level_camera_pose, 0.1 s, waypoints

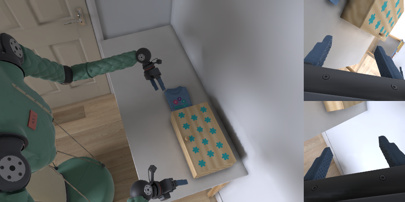R 105 1122 227, 73 64 23, 61 -77 19, 86. L 38 1186 786, 44 66 -61, 43 -75 -50, 78. Base. Camera 2155, -1 86 51, 100 1 0
R526781307573564523561423519086 L509796446544566439543425450078 B500500500

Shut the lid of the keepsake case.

R526780306573564523561423519089 L505795449546567442545426451082
